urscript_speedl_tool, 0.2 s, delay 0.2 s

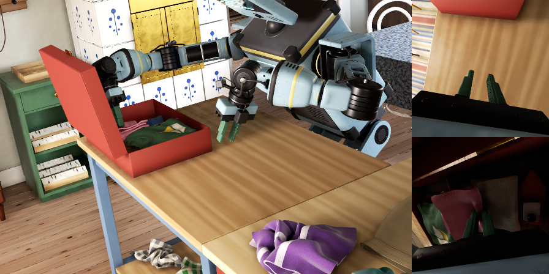R -387 718 1968, 19 89 -42, -47 46 75, 10. L -16 663 1609, -38 91 17, 84 26 49, 29. Base. Camera 791, -4 38 93, 99 11 0

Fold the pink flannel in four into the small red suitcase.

speedl(in_tool([0.004, 0.030, -0.014, -0.06, -0.01, 0.00]), a=5) # right
rq_move(242) # right
speedl(in_tool([0.000, 0.000, 0.000, 0.00, 0.00, 0.00]), a=5) # left
rq_move(188) # left
set_base([0.000, 0.000, 0.00])
